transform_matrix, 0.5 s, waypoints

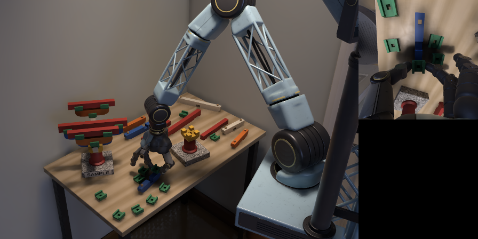R 590 -37 53, 3 -2 -100, 99 -12 3, 31, tips 0 -27 176, 30 94 176, 0 26 178, -30 94 177. Camera -102 1186 1226, 36 -74 -56, -89 -45 1
matrix: 0.121 0.992 0.030 0.590 0.992 -0.121 -0.019 -0.037 -0.015 0.033 -0.999 0.053; gripper: 0.031; thumb: 0.000 -0.027 0.176; index: 0.030 0.094 0.176; middle: 0.000 0.026 0.178; ring: -0.030 0.094 0.177

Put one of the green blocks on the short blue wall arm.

matrix: 0.121 0.992 0.017 0.585 0.993 -0.121 -0.010 -0.017 -0.008 0.018 -1.000 0.083; gripper: 0.045; thumb: 0.000 -0.035 0.176; index: 0.030 0.113 0.166; middle: 0.000 0.033 0.178; ring: -0.030 0.115 0.164
